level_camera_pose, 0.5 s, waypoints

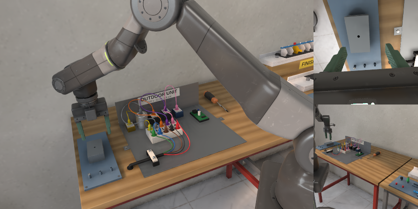R -257 451 696, 0 100 0, 95 0 31, 78. Base. Camera 1333, -4 46 89, 100 10 0
R436613424500600500595500531078 B500500500

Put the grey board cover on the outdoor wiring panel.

R431621425500600500596500529078
